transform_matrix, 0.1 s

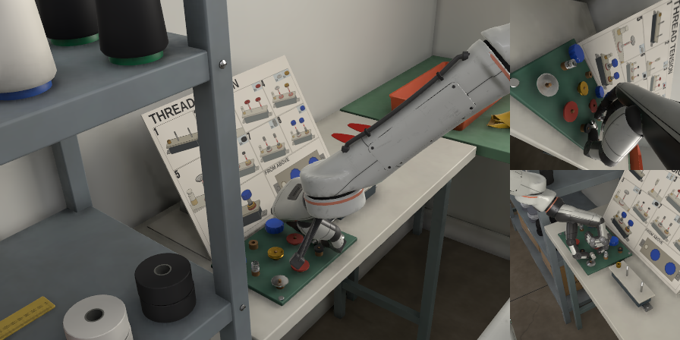R 501 124 12, -4 -56 -83, 100 -6 0, 12, tips 24 43 155, 25 90 157, 9 62 104, -14 57 93, -30 55 84. Base. Camera -41 831 656, 62 -62 -48, -72 -69 -5
matrix: 0.052 0.998 -0.035 0.501 0.826 -0.063 -0.561 0.124 -0.562 0.000 -0.827 0.012; gripper: 0.012; thumb: 0.024 0.043 0.155; index: 0.025 0.090 0.157; middle: 0.009 0.062 0.104; ring: -0.014 0.057 0.093; little: -0.030 0.055 0.084
base: 0.000 0.000 0.000

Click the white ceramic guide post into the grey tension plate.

matrix: 0.053 0.998 -0.033 0.501 0.830 -0.063 -0.554 0.124 -0.555 0.002 -0.832 0.012; middle: 0.008 0.062 0.105; little: -0.029 0.055 0.084
